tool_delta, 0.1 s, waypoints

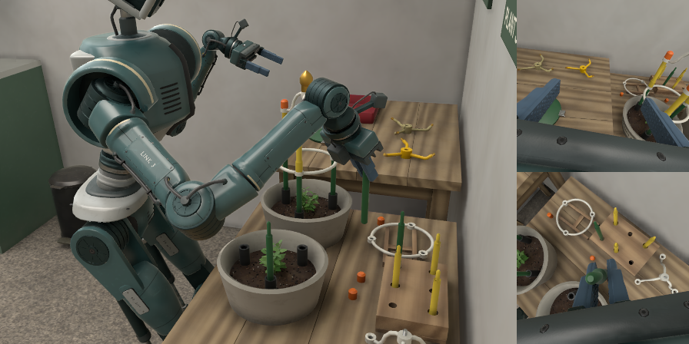R 203 434 916, 44 85 30, 56 0 -83, 13. L 30 360 1554, 87 35 -34, -39 9 -92, 110. Base. Camera 776, -2 42 91, 100 4 0

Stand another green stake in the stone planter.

R454450458515499477487 L500500500 B499500500
